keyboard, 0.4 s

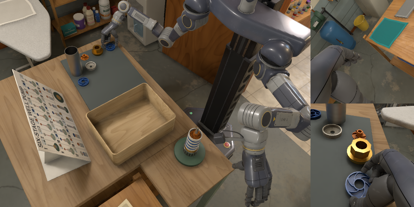R -217 1101 1201, 10 90 -41, -97 0 -24, 34, tips 15 13 124, 15 80 125, 6 44 73, -10 40 66, -21 39 59. L 304 795 274, 1 100 0, -21 0 98, 96, tips 15 12 123, 21 -106 124, 4 -106 125, -13 -107 122, -28 -104 102. Base. Camera 1126, 4 81 58, 100 -5 0

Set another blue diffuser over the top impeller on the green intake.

R> d10 r39 s14 q2 x16 thumb 1 9 -1 index 1 -8 -1 middle 0 -1 -2 ring 0 0 -3 little 0 0 -2
